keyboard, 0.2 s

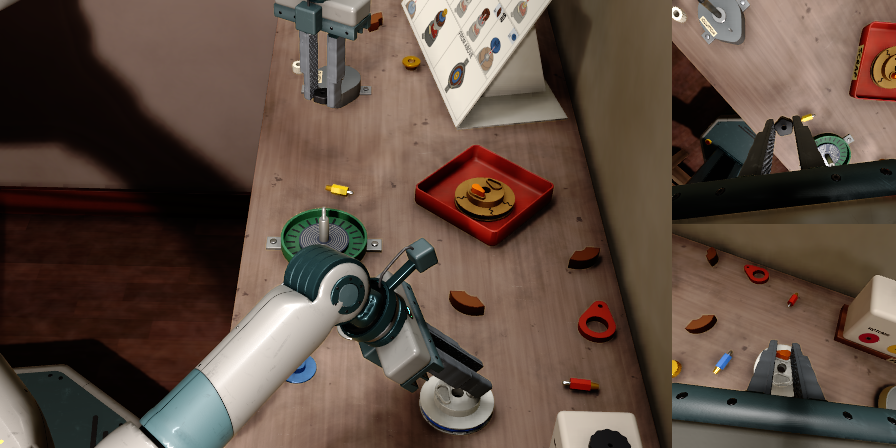R 166 903 763, 67 73 15, 22 0 -97, 21. L -16 810 1218, 0 100 0, 86 0 -52, 28. Base. Camera 951, 0 66 75, 100 0 0

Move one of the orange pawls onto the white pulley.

R> a2 f2 s1 i1 l6 x21 L> x28
